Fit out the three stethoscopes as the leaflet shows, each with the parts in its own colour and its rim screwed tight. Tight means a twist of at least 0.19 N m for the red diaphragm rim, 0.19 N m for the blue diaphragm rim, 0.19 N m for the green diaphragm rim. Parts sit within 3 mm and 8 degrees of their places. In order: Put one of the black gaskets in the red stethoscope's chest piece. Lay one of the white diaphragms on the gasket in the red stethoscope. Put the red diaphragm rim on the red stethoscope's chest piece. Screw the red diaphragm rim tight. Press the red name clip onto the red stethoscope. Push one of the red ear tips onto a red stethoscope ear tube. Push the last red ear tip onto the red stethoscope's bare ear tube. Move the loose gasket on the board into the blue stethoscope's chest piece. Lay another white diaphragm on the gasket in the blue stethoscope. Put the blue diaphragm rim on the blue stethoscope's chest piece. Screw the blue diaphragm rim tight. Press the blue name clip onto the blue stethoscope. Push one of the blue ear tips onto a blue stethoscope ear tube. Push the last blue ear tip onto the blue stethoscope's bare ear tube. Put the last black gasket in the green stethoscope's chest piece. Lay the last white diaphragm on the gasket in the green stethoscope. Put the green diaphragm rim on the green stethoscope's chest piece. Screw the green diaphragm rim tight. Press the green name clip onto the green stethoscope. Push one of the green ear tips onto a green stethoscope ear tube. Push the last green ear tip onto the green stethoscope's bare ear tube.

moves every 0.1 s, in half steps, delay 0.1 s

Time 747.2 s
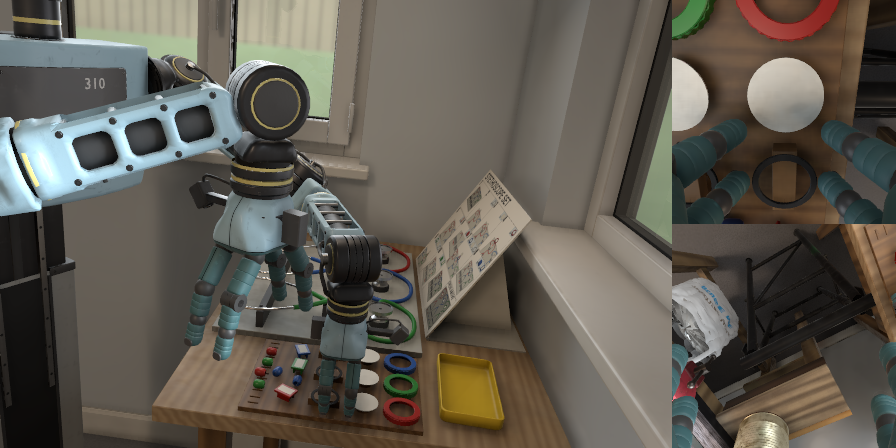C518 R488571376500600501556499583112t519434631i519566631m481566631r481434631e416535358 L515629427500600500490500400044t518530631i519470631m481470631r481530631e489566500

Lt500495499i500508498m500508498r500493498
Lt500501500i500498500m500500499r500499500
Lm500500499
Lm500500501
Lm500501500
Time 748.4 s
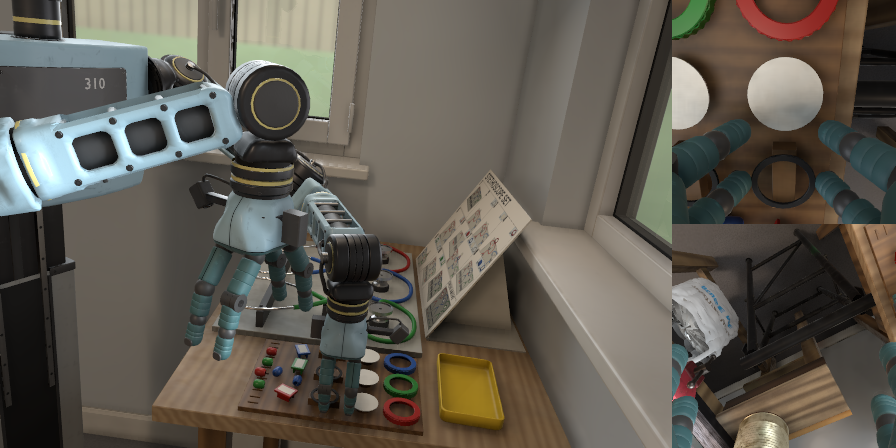C518 R488571376500600501556499583112t519434631i519566631m481566631r481434631e416535358 L515628427500600500490500400040t518528631i519472631m481471631r481529631e489565500

L496464501m500502500
L498464501
L498474501r500498500
hold
Lm500503499
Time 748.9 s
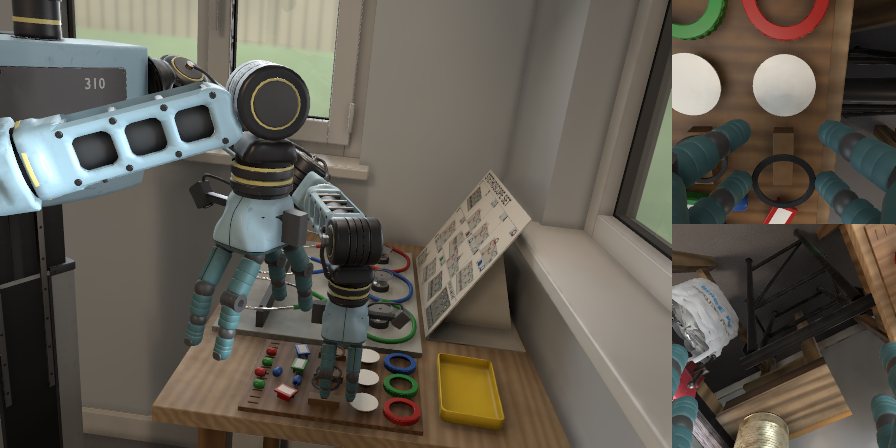C518 R488571376500600501556499583112t519434631i519566631m481566631r481434631e416535358 L515622427500600499490499400040t518528631i519472631m481471631r481529631e490564500

hold
hold
hold
L502478513
L506456530m500502500r500497499
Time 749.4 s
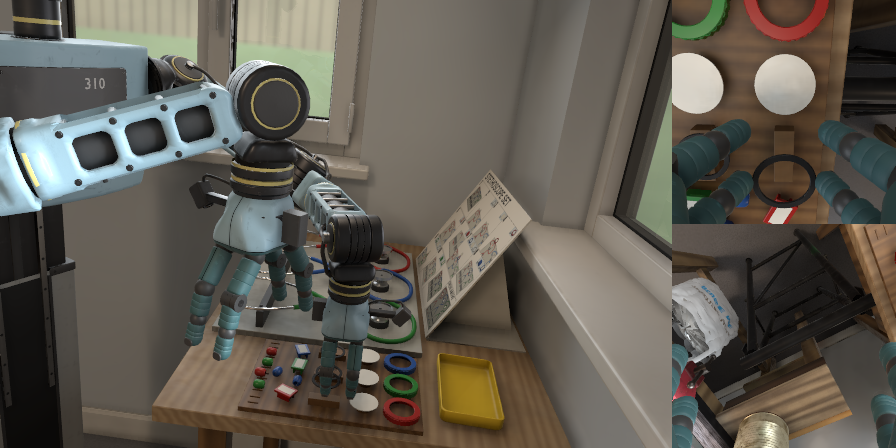C518 R488571376500600501556499583112t519434631i519566631m481566631r481434631e416535358 L515621427500600500490500400040t518528631i519472631m481472631r481529631e490563500

L514438558
L519434582e508480570
L523446606
L526464621
L527480633
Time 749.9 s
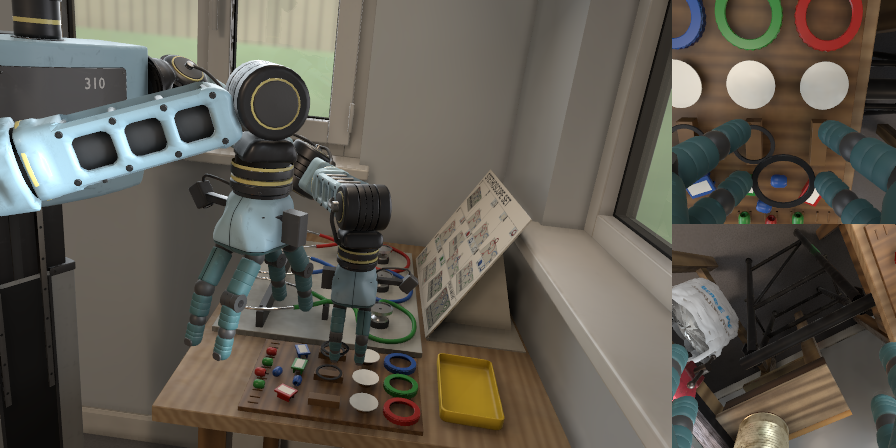C518 R488571376500600501556499583112t519434631i519566631m481566631r481434631e416535358 L518611438500600499490499400040t518528631i519472631m481472631r481528631e492560511

L526490638
L527494640
L528494641
L530494640
L531494642
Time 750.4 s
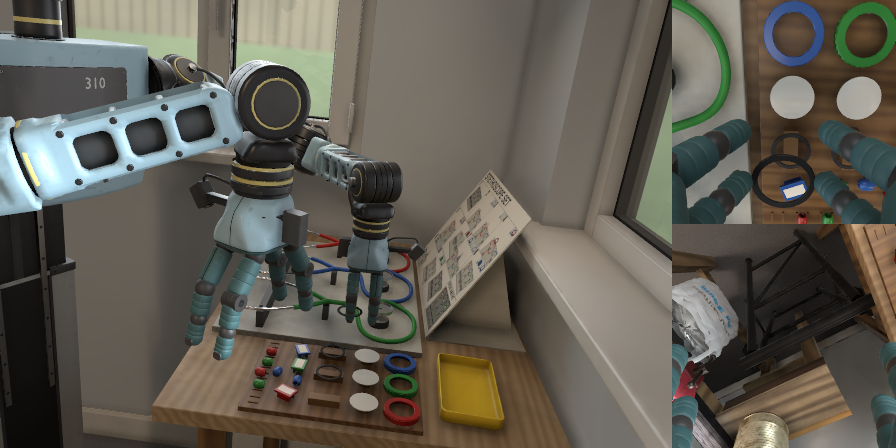C518 R488571376500600501556499583112t519434631i519566631m481566631r481434631e416535358 L524609464500600499490499400040t518528631i519472631m481472631r481528631e488554533

L533494641
L533494641r500498500
L530494640
L527496643m500503499
L525496644
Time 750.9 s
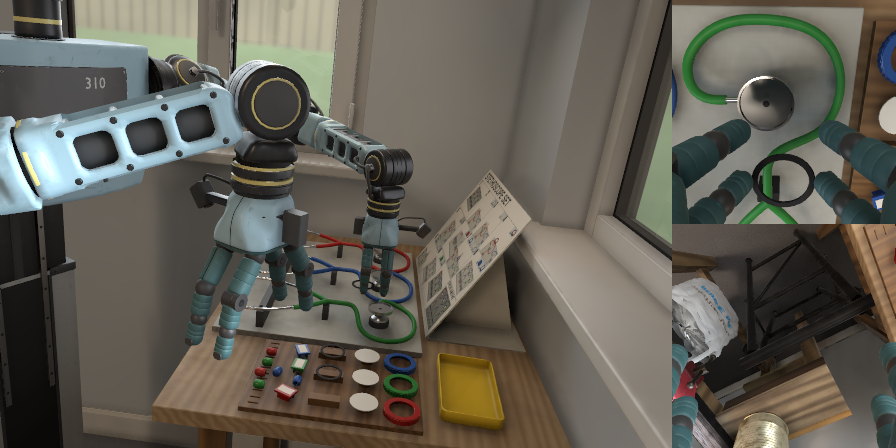C518 R488571376500600501556499583112t519434631i519566631m481566631r481434631e416535358 L531609492500600499490499400040t518528631i519472631m481472631r481528631e481542550

L522498643
L522498643
L522498643m500500501r500499500
L525500644500500500500m500498501r500501500
L528500644
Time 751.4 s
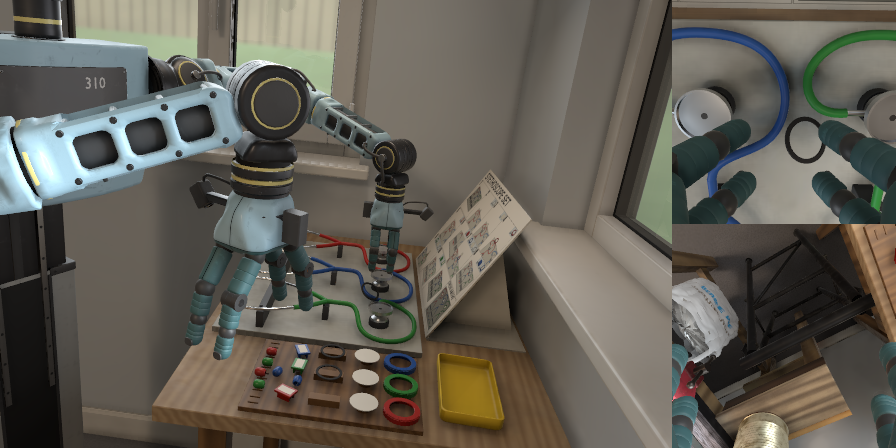C518 R488571376500600501556499583112t519434631i519566631m481566631r481434631e416535358 L536609520500600499490499400040t518528631i519472631m481474630r481526631e473529559

L529500643
L530498640r500501500
L529496639
L526496638
L525498636
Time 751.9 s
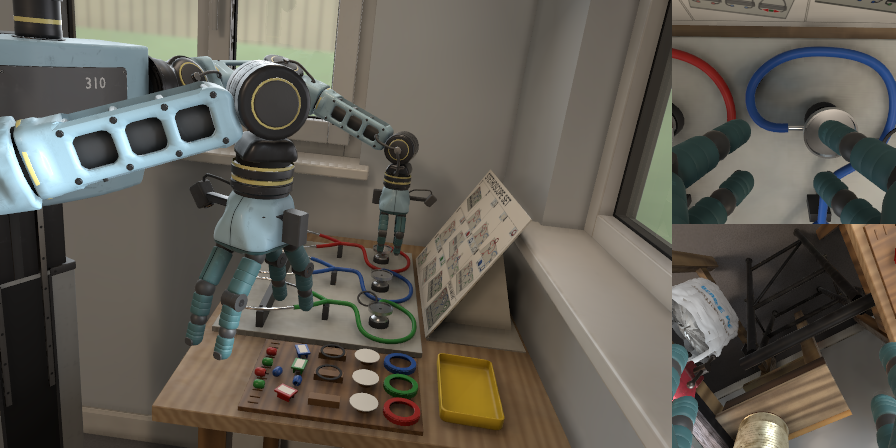C518 R488571376500600501556499583112t519434631i519566631m481566631r481434631e416535358 L543609548499600499490498400040t518528631i519472631m481472631r481528631e471525561

L523500630
L518500612
L513500588
L505500555
L500500527
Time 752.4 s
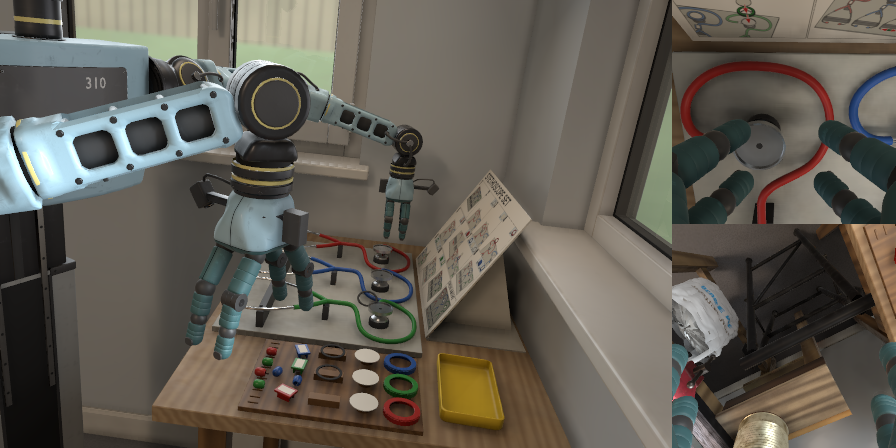C518 R489571377500600501556499583112t519434631i519566631m481566631r481434631e416535358 L548609572499600498490498401040t518528631i519472631m481472631r481528631e475532558

hold
hold
hold
hold
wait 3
L493498497
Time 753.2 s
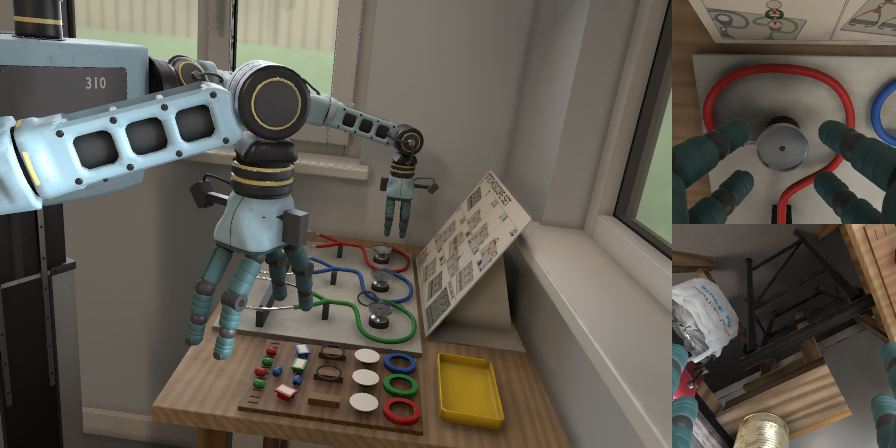C518 R488571376500600501556499583112t519434631i519566631m481566631r481434631e416535358 L548609575499600499490499400040t518528631i519472631m481472631r481528631e476534557

hold
hold
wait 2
Lt500502501i500498501m500498501r500502501
Lt500509502i500489502m500488502r500511502
Lt500521503i500477503m500479503r500525503
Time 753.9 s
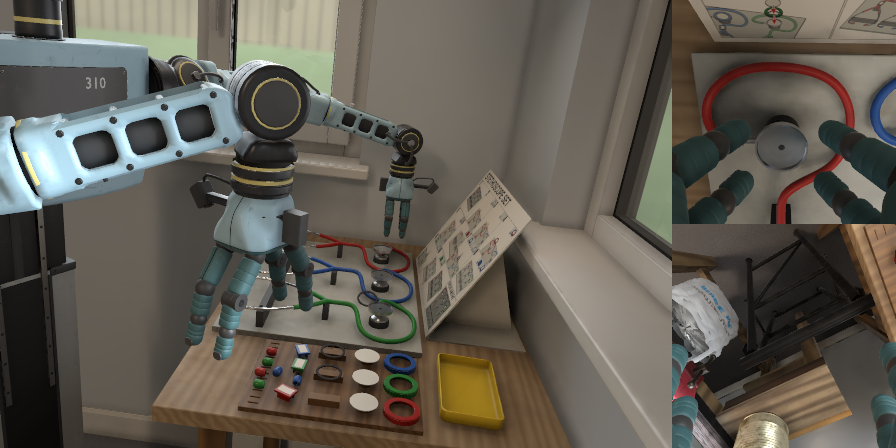C518 R488571376500600501556499583112t519434631i519566631m481566631r481434631e416535358 L548609575499600499490499400041t518529631i519472631m481472631r481528631e476534557

Lt500529501i500467500m500468500r500529501
Lt500528498i500474499m500471498r500529498
hold
Lt500509498i500490498
hold
